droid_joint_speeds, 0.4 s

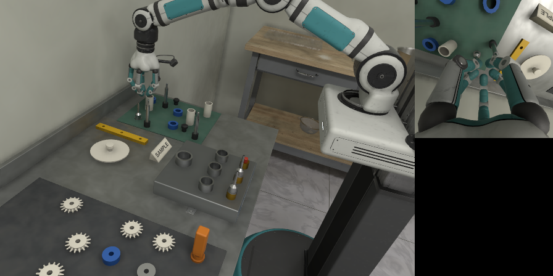R joints 2 61 57 0 63 -57, 765 -23 138, -1 0 -100, 57 82 0, 21, tips 0 -18 146, 18 -6 147, 11 15 146, -12 15 146, -18 -6 147. Torso joints 734. Base. Camera 329 923 638, 15 -82 -54, -95 -27 15

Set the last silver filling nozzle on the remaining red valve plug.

[0.04, 0.38, -0.53, 0.00, 0.15, -0.05, 0.86, 0.000, 0.000, 0.000, 0.000, 0.000, 0.000, 0.000, 0.000, 0.000, 0.000, 0.000, 0.000, 0.000, 0.000, 0.000, 0.000, 0.000, 0.000, 0.000]
